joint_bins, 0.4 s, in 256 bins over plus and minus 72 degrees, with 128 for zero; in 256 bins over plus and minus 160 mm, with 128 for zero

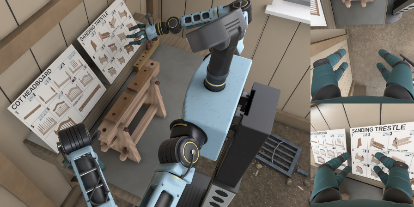R joints 56 96 -74 117 140 0 44, 547 -342 346, 87 38 -30, 34 -93 -18, 57, tips 19 -37 131, 19 37 131, -19 36 131, -19 -36 131. L joints 132 96 -106 131 101 -107 35, 334 359 395, 10 -1 -99, -99 3 -10, 72, tips 19 44 131, 19 -44 131, -19 -44 131, -19 44 131. Torso joints 813. Base. Camera -14 578 1201, 26 -55 -80, -91 -42 0

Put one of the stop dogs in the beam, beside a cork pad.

115 121 126 124 143 164 117 131 128 128 128 128 128 128 128 128 128 128 128 128 128 128 128 128 128 128 128 166 128 128 128 128 128 128 128 128 128 128 128 128 128 128 128 128
